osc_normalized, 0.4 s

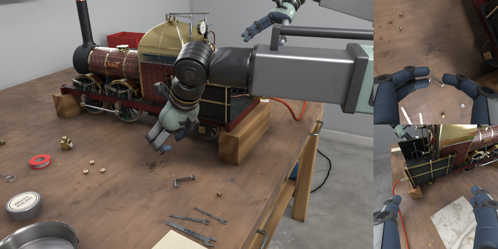R 644 -267 245, 30 75 -59, 93 -36 2, 126, tips 0 -75 146, 12 74 147, -12 74 147. L 677 249 103, 43 -24 -87, -35 -93 9, 21, tips 0 19 129, 12 -18 130, -12 -18 131. Camera 297 777 463, 48 -76 -44, -86 -52 -4

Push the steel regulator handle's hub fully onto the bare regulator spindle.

[0.000, 0.000, 0.000, 0.000, 0.000, 0.000, -1.00, 0.000, 0.000, 0.000, 0.000, 0.000, 0.000, 0.000, 0.000, 0.000, -0.063, 0.056, -0.224, 0.315, 0.309, -0.479, 0.67, 0.000, 0.000, 0.000, 0.000, 0.000, 0.000, 0.000, 0.000, 0.000]
